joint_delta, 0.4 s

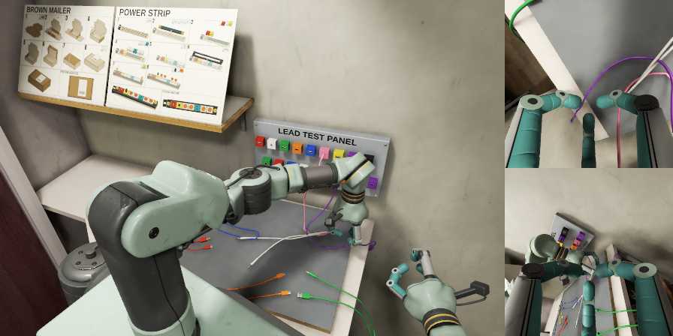R joints 64 66 -89 133 -14 -43 -72, 522 -172 184, 84 52 -12, -10 -6 -99, 22, tips 0 -19 132, 16 10 133, -16 9 132. L joints 84 -1 -87 40 -129 105 115, 636 17 57, 0 -1 -100, -29 96 -1, 24, tips 0 20 133, 17 -10 133, -17 -10 133. Torso joints 326. Base. Camera -78 -221 799, 65 52 -56, 60 -80 -6

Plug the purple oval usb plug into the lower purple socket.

R500500500500500500500499t500499500i500500500m500500500 L480505497508494479504499t500500500i500500500m500500500 B500500500
